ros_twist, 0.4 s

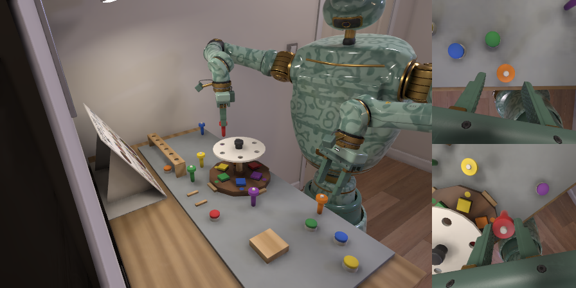R 380 -302 182, 0 1 -100, -64 -77 0, 30. L 405 137 113, 26 -11 -96, -40 -91 0, 54. Base. Camera 1019 376 550, -59 -67 -45, -73 68 -5

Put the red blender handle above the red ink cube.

right_twist: {linear: {x: -0.006, y: 0.169, z: 0.095}, angular: {x: 0.00, y: 0.00, z: 0.00}}
right_gripper: {position: 0.020}
left_twist: {linear: {x: 0.000, y: 0.000, z: 0.000}, angular: {x: 0.00, y: 0.00, z: 0.00}}
left_gripper: {position: 0.054}
cmd_vel: {linear: {x: 0.000, y: 0.000}, angular: {z: 0.000}}
